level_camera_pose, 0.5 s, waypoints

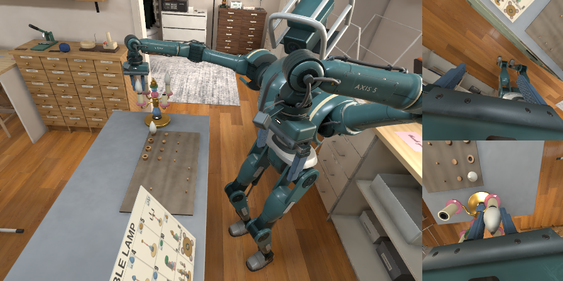R -323 530 1064, 0 100 -1, -100 -1 -9, 32. L 170 362 406, 0 100 0, -40 0 92, 110. Base. Camera 763, 3 62 79, 100 -5 0
R419633516500600499400499491032 L543590352500600500460500592110 B500500500

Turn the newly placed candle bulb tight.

R419633516500600499443500582002
